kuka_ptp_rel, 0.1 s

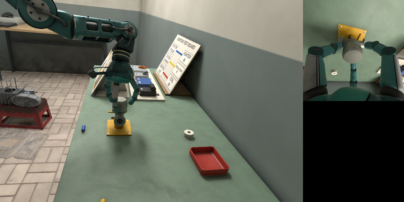R joints -15 38 48 -29 -106 -56, 541 86 907, 4 9 -100, 35 93 10, 66, tips 0 -42 152, 35 20 152, -36 21 152. Torso joints 812. Base. Camera 458 -610 1234, 26 88 -41, 97 -24 10

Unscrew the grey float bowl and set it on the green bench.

PTP_REL {A1 0.81, A2 2.09, A3 -4.32, A4 5.36, A5 -1.57, A6 11.44}
GRIP(66.1)
